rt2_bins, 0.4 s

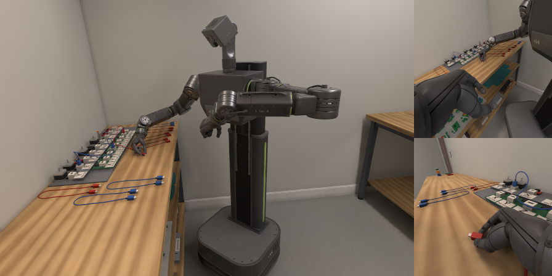R 361 -356 12, 9 69 -72, 99 -13 0, 4, tips 13 27 105, 13 50 106, 5 36 62, -8 34 56, -18 33 50. L 333 120 196, -46 -14 -88, -30 95 0, 13, tips 13 -21 104, 13 -58 105, 6 -37 62, -8 -34 55, -18 -33 50. Base. Camera 1016 699 526, -70 -63 -36, -65 76 -6

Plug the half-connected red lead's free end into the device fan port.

0 128 128 155 128 128 128 255 128 127 128 128 129 128 128 128 125 128 128 125 129 128 126 128 128 128 128 128 128 211 128 128 128 128 128 128 128 128 128 128 128 128 128 128 128 128 128 128
